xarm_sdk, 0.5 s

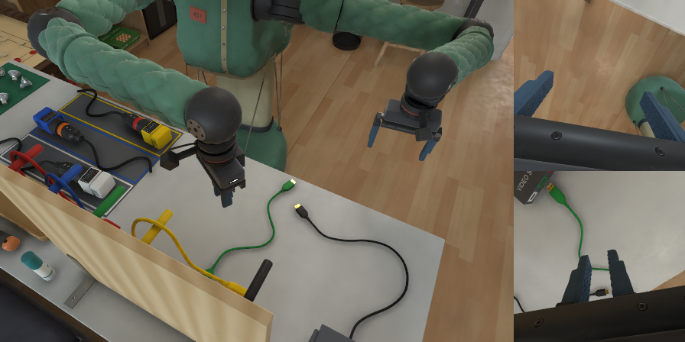R 783 327 159, 4 1 -100, -63 -78 -4, 22. L 491 646 121, 0 0 -100, 0 -100 0, 110. Camera 1127 525 743, -58 -21 -79, -35 94 0
right.set_servo_cartesian([782.9, 326.7, 159.5, -177.8, -1.5, -38.9])
right.set_gripper_position(171)
left.set_servo_cartesian([491.4, 646.5, 120.9, 180.0, 0.1, 0.1])
left.set_gripper_position(850)

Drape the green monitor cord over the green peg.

right.set_servo_cartesian([769.0, 408.8, 70.4, -179.6, -0.3, -22.3])
left.set_servo_cartesian([491.3, 646.3, 121.0, 180.0, 0.0, 0.1])
